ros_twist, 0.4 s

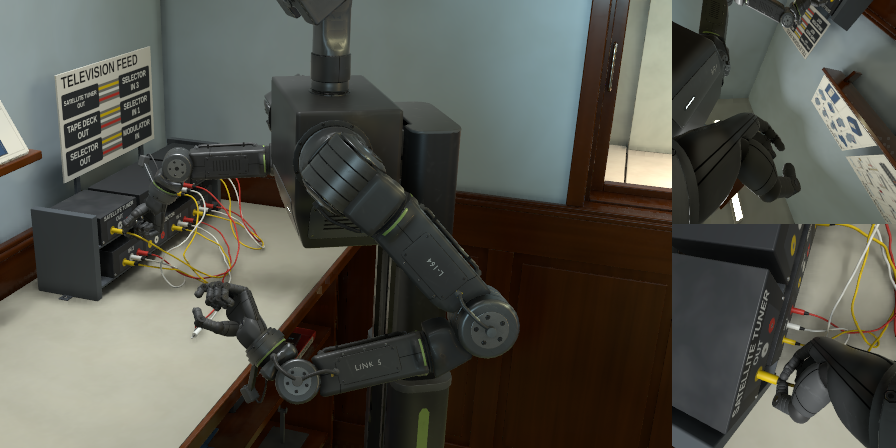R 402 -513 143, 83 34 -45, -27 -47 -84, 0, tips 14 31 91, 16 46 92, 6 38 54, -8 35 48, -18 35 43. L 285 155 291, 91 3 41, 17 89 -43, 11, tips 14 -23 91, 14 -56 92, 6 -37 63, -8 -34 56, -18 -33 50. Base. Camera 345 1395 892, -20 -91 -36, -98 21 3

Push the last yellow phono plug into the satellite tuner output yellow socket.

right_twist: {linear: {x: 0.001, y: 0.001, z: 0.000}, angular: {x: 0.00, y: 0.00, z: 0.00}}
right_gripper: {position: 0.013}
right_thumb: {thumb_x: -0.004, thumb_y: -0.045, thumb_z: 0.016}
right_index: {index_x: -0.008, index_y: 0.049, index_z: 0.016}
right_middle: {middle_x: -0.003, middle_y: -0.003, middle_z: 0.014}
right_ring: {ring_x: 0.000, ring_y: -0.001, ring_z: 0.010}
right_little: {little_x: 0.001, little_y: -0.004, little_z: 0.011}
left_twist: {linear: {x: 0.001, y: 0.000, z: 0.000}, angular: {x: 0.00, y: 0.00, z: 0.00}}
left_gripper: {position: 0.011}
left_thumb: {thumb_x: 0.000, thumb_y: 0.000, thumb_z: 0.000}
left_index: {index_x: 0.000, index_y: 0.000, index_z: 0.000}
left_middle: {middle_x: 0.000, middle_y: 0.000, middle_z: 0.000}
left_ring: {ring_x: 0.000, ring_y: 0.000, ring_z: 0.000}
left_little: {little_x: 0.000, little_y: 0.000, little_z: 0.000}
cmd_vel: {linear: {x: 0.000, y: 0.000}, angular: {z: 0.000}}
